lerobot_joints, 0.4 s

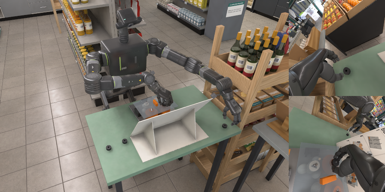R joints 102 21 -97 104 76 -53 35, 449 71 96, 0 -1 -100, 57 83 -1, 22, tips 15 29 124, 24 67 125, 6 65 124, -10 41 64, -21 39 59. L joints 81 29 -56 42 52 -63 15, 728 350 67, 0 0 -100, -99 -13 0, 45, tips 15 -17 124, 23 -76 126, 6 -77 126, -10 -40 66, -22 -39 60. Torso joints 259. Base. Camera 1319 -508 992, -70 35 -63, 46 89 -1
{"right_j1.pos": 102.1, "right_j2.pos": 20.6, "right_j3.pos": -96.5, "right_j4.pos": 104.1, "right_j5.pos": 76.1, "right_j6.pos": -52.9, "right_j7.pos": 34.9, "right_grip.pos": 23, "right_thumb_x.pos": 15.2, "right_thumb_y.pos": 28.7, "right_thumb_z.pos": 123.7, "right_index_x.pos": 24.0, "right_index_y.pos": 66.6, "right_index_z.pos": 125.2, "right_middle_x.pos": 6.3, "right_middle_y.pos": 65.5, "right_middle_z.pos": 124.4, "right_ring_x.pos": -9.9, "right_ring_y.pos": 40.5, "right_ring_z.pos": 64.5, "right_little_x.pos": -21.3, "right_little_y.pos": 39.5, "right_little_z.pos": 58.5, "left_j1.pos": 81.4, "left_j2.pos": 29.3, "left_j3.pos": -55.9, "left_j4.pos": 41.7, "left_j5.pos": 52.2, "left_j6.pos": -63.4, "left_j7.pos": 15.5, "left_grip.pos": 46, "left_thumb_x.pos": 15.1, "left_thumb_y.pos": -16.9, "left_thumb_z.pos": 124.4, "left_index_x.pos": 23.4, "left_index_y.pos": -76.0, "left_index_z.pos": 125.8, "left_middle_x.pos": 6.2, "left_middle_y.pos": -77.0, "left_middle_z.pos": 125.8, "left_ring_x.pos": -9.9, "left_ring_y.pos": -39.9, "left_ring_z.pos": 65.8, "left_little_x.pos": -21.7, "left_little_y.pos": -38.6, "left_little_z.pos": 59.6, "t1.pos": 259.0, "forward.pos": 0.0, "left.pos": 0.0, "turn_left.pos": 0.0}

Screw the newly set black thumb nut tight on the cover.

{"right_j1.pos": 101.4, "right_j2.pos": 10.7, "right_j3.pos": -94.4, "right_j4.pos": 106.4, "right_j5.pos": 59.4, "right_j6.pos": -82.7, "right_j7.pos": 88.2, "right_grip.pos": 6, "right_thumb_x.pos": 18.9, "right_thumb_y.pos": 51.8, "right_thumb_z.pos": 116.4, "right_index_x.pos": 22.0, "right_index_y.pos": 53.6, "right_index_z.pos": 121.2, "right_middle_x.pos": 5.3, "right_middle_y.pos": 54.4, "right_middle_z.pos": 120.4, "right_ring_x.pos": -9.8, "right_ring_y.pos": 40.1, "right_ring_z.pos": 60.3, "right_little_x.pos": -20.2, "right_little_y.pos": 40.5, "right_little_z.pos": 54.8, "left_j1.pos": 81.5, "left_j2.pos": 29.2, "left_j3.pos": -55.9, "left_j4.pos": 41.6, "left_j5.pos": 52.2, "left_j6.pos": -63.4, "left_j7.pos": 15.5, "left_grip.pos": 46, "left_thumb_x.pos": 15.2, "left_thumb_y.pos": -16.8, "left_thumb_z.pos": 124.4, "left_index_x.pos": 23.4, "left_index_y.pos": -76.0, "left_index_z.pos": 125.8, "left_middle_x.pos": 6.2, "left_middle_y.pos": -77.1, "left_middle_z.pos": 125.8, "left_ring_x.pos": -9.9, "left_ring_y.pos": -39.9, "left_ring_z.pos": 65.9, "left_little_x.pos": -21.3, "left_little_y.pos": -38.6, "left_little_z.pos": 59.0, "t1.pos": 259.0, "forward.pos": 0.0, "left.pos": 0.0, "turn_left.pos": 0.0}
